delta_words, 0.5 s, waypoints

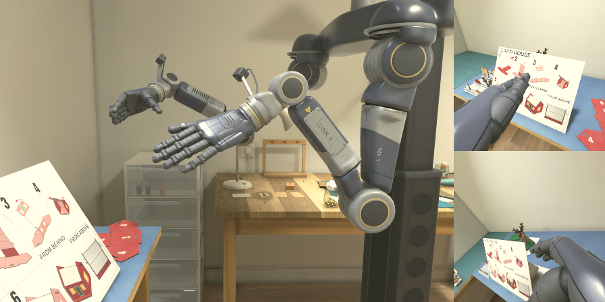R -246 45 993, 27 43 -86, -96 2 -29, 96, tips 15 -12 123, 21 106 124, 4 106 125, -13 107 122, -28 104 102. L -66 133 731, -47 80 37, 71 9 70, 30, tips 56 -104 74, 27 -142 99, 5 -154 102, -17 -145 97, -39 -121 88. Base. Camera 1231, 0 15 99, 100 0 0

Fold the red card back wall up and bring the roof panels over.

R left 94 up 55 away 93 tipnear 2 cw 10 tipright 16 L right 0 tipaway 0 close 1i500498497m500500500r500500500l500498498 B500500500
